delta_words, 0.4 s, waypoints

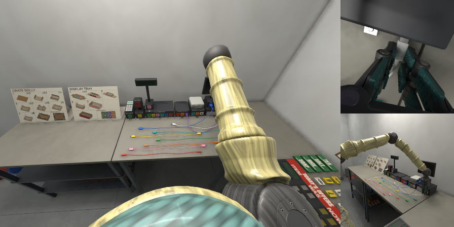R 478 715 777, 0 100 5, 100 0 5, 15. Base. Head -27 42. Camera 763, 0 67 74, 100 0 0

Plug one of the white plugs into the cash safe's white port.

R away 16 tipaway 0 close 7
